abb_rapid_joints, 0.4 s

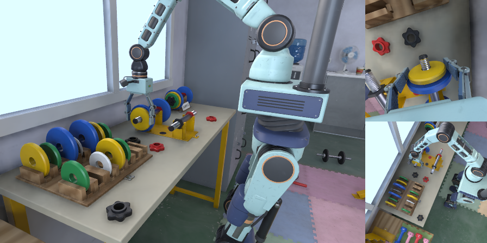R joints 7 51 10 101 -15 30 -76, 529 6 64, 0 0 -100, 100 -4 0, 104. Torso joints 441. Base. Camera 25 828 377, 33 -89 -31, -93 -36 5
MoveAbsJ [7.1,50.6,9.8,100.7,-14.7,29.9,-75.8], vmax, fine, tool0;
g_MoveTo 103.6;
Set_torso [441.4];
Set_base [0.0,0.0,0.0];

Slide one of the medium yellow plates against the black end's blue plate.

MoveAbsJ [7.1,50.6,9.8,100.6,-14.7,30.1,-75.8], vmax, fine, tool0;
g_MoveTo 117.8;
Set_base [-0.1,-0.1,0.0];
